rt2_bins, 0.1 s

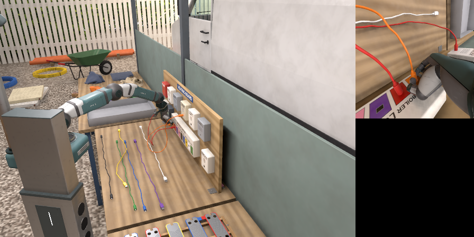R 688 -412 114, -6 -66 -75, 68 52 -51, 2, tips 19 34 106, 18 58 108, 7 45 63. Base. Camera -1082 -851 964, 89 20 -40, 20 -98 -4

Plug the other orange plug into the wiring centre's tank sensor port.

0 128 126 128 128 128 128 255 128 128 128 128 128 128 128 128 128 128 128 128
